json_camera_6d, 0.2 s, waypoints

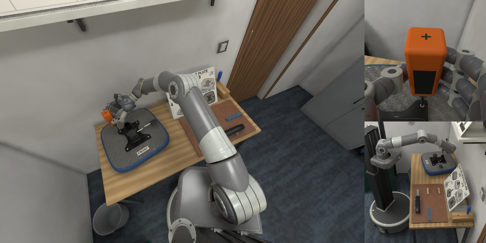R -431 -22 839, -74 67 8, -57 -69 45, 36, tips 0 -32 176, 30 27 178, 0 27 178, -30 27 178. Base. Head 5 57. Camera 931, 0 -54 -84
{"arm": {"position": [-0.431, -0.022, 0.839], "rotation": [-0.357, -0.290, -0.888, -0.567, -0.688, 0.453], "gripper": 0.036, "thumb": [0.000, -0.032, 0.176], "index": [0.030, 0.027, 0.178], "middle": [0.000, 0.027, 0.178], "ring": [-0.030, 0.027, 0.178]}, "base": [0.000, 0.000, 0.000], "head": [0.088, 1.003]}

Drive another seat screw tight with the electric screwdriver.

{"arm": {"position": [-0.431, -0.019, 0.843], "rotation": [-0.361, -0.287, -0.887, -0.567, -0.688, 0.453], "gripper": 0.021, "thumb": [0.000, -0.004, 0.166], "index": [0.030, 0.010, 0.173], "middle": [0.000, 0.011, 0.172], "ring": [-0.030, 0.010, 0.172]}, "base": [0.000, 0.000, 0.000], "head": [0.088, 1.003]}
